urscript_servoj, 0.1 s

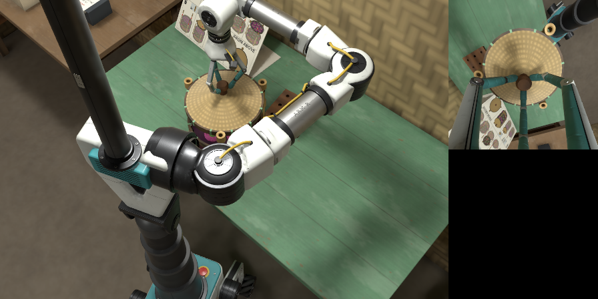R joints 93 33 -84 107 -86 95 147, 427 -35 331, 1 1 -100, -30 95 1, 30, tips 0 -20 199, 19 11 199, -19 12 199. Torso joints 456. Base. Camera -448 -456 1494, 48 24 -84, 38 -92 -5
servoj([1.6232, 0.5722, -1.4748, 1.8752, -1.5051, 1.6663, 2.5707])
rq_move(211)
set_thumb([0.000, -0.020, 0.199])
set_index([0.019, 0.011, 0.199])
set_middle([-0.019, 0.012, 0.199])
set_torso([0.456])
set_base([0.000, 0.000, 0.0000])

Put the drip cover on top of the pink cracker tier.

servoj([1.6131, 0.5746, -1.4810, 1.8775, -1.5164, 1.6578, 2.5700])
rq_move(233)
set_thumb([0.000, -0.003, 0.193])
set_index([-0.003, -0.001, 0.191])
set_middle([0.003, -0.001, 0.191])
